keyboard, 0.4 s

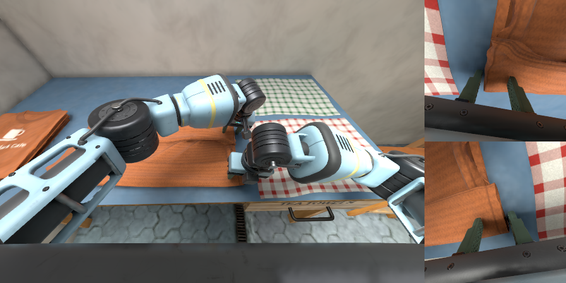R 85 432 197, -15 98 13, 99 15 -5, 45. L 76 431 396, -13 96 25, -99 -14 4, 45. Base. Head 0 52. Camera 1254, 0 78 62, 100 0 0

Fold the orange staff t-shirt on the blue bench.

R> f3 L> f4 w1
